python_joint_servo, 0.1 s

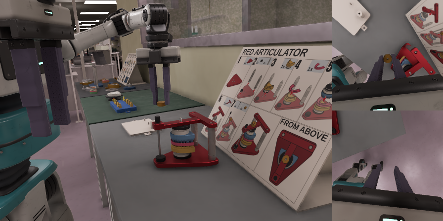R joints -27 122 50 120 124 -91 52, 345 -275 1138, 0 0 -100, -3 -100 0, 43. L joints 115 38 -105 100 109 -88 141, 452 165 1067, 0 0 -100, 99 -16 -1, 26. Torso joints 405. Base. Camera 557 -610 1238, -11 96 -25, 99 10 -7
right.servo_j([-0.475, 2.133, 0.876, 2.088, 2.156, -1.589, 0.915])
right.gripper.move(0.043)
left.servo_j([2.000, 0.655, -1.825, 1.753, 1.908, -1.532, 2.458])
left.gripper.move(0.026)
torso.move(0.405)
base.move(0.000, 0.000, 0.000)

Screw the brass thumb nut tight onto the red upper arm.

right.servo_j([-0.475, 2.131, 0.876, 2.088, 2.156, -1.589, 0.914])
left.servo_j([1.996, 0.502, -1.803, 1.581, 1.938, -1.549, 2.588])
left.gripper.move(0.018)
